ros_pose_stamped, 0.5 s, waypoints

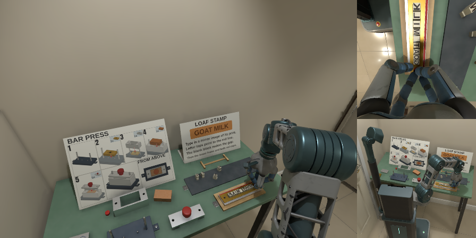R 289 -426 835, 0 0 -100, 62 -79 0, 28, tips 0 -24 158, 9 0 157, 0 23 157, -9 0 157. Base. Camera 19 120 1476, 74 -41 -53, -48 -88 0
pose: {position: {x: 0.2889, y: -0.4262, z: 0.8347}, orientation: {x: -0.945, y: -0.327, z: -0.001, w: 0.000}}
gripper: {position: 0.0281}
thumb: {thumb_x: 0.0000, thumb_y: -0.0239, thumb_z: 0.1576}
index: {index_x: 0.0087, index_y: 0.0000, index_z: 0.1573}
middle: {middle_x: 0.0000, middle_y: 0.0232, middle_z: 0.1573}
ring: {ring_x: -0.0086, ring_y: 0.0000, ring_z: 0.1572}
base: {forward: 0.0000, left: 0.0000, turn_left: 0.000}

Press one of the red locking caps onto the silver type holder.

pose: {position: {x: 0.2886, y: -0.4261, z: 0.8238}, orientation: {x: -0.945, y: -0.327, z: -0.001, w: 0.000}}
gripper: {position: 0.0282}
thumb: {thumb_x: 0.0000, thumb_y: -0.0241, thumb_z: 0.1576}
index: {index_x: -0.0063, index_y: 0.0000, index_z: 0.1484}
middle: {middle_x: 0.0000, middle_y: 0.0235, middle_z: 0.1574}
ring: {ring_x: 0.0063, ring_y: 0.0000, ring_z: 0.1479}
